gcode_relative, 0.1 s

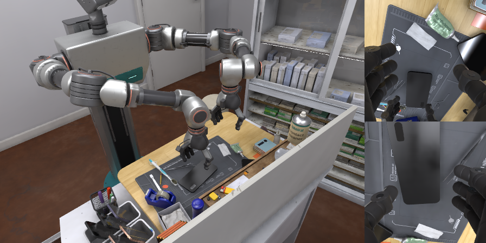R 622 50 80, 0 -1 -100, -99 -17 1, 71, tips 0 -46 145, 23 44 146, 0 44 146, -23 44 146. L 604 233 159, 0 0 -100, 98 22 0, 73, tips 0 46 145, 23 -44 147, 0 -44 147, -23 -44 147. Base. Camera 1155 -382 792, -65 46 -60, 61 79 -6

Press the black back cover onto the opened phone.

T1 G91 G1 X-5.8 Y-8.7 Z19.0 A0.0 B0.0 C0.0 S71.7
T2 G91 G1 X0.0 Y0.0 Z0.0 A0.0 B0.0 C0.0 S73.4
